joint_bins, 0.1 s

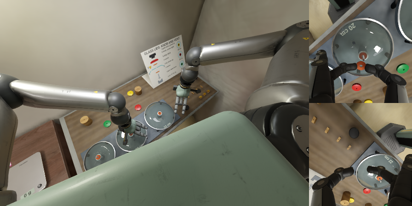R joints 104 65 -122 126 -70 -7 -2, 392 -319 156, 1 0 -100, -87 50 0, 28, tips 0 -24 128, 23 102 129, 0 22 131, -23 100 131. L joints 89 13 -114 123 -70 -14 83, 328 38 107, 0 0 -100, 42 91 0, 16, tips 0 19 129, 23 -87 141, 0 -15 131, -23 -89 140. Torso joints 821. Base. Camera 115 -27 734, 47 -20 -86, -38 -92 0

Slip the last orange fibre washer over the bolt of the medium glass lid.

128 128 128 128 128 128 128 58 128 128 128 128 128 128 128 128 128 128 128 128 127 129 127 129 128 126 128 2 128 128 128 128 128 128 128 128 128 128 128 128 128 128 128 128
